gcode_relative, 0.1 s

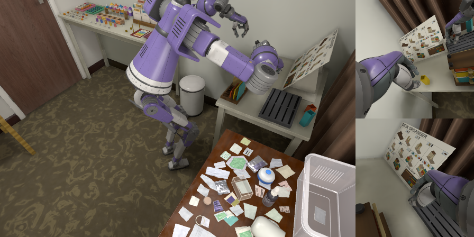R 535 -205 890, 14 23 -96, 92 -38 4, 13, tips 15 32 125, 24 61 126, 6 61 125, -10 40 66. L 499 81 992, 16 -9 -98, -85 50 -18, 16, tips 14 -31 124, 24 -62 125, 7 -62 125, -10 -40 66. Base. Camera -300 -937 1590, 23 64 -74, 93 -37 -3

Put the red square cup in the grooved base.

T1 G91 G1 X7.8 Y-21.2 Z-2.5 A-0.7 B-0.9 C0.5 S18.3
T1 M100 (thumb) 0.0 -3.8 0.0
T1 M100 (index) -1.0 3.5 0.0
T1 M100 (middle) 0.0 3.6 0.0
T2 G91 G1 X0.0 Y0.0 Z0.0 A0.0 B0.0 C0.0 S15.5
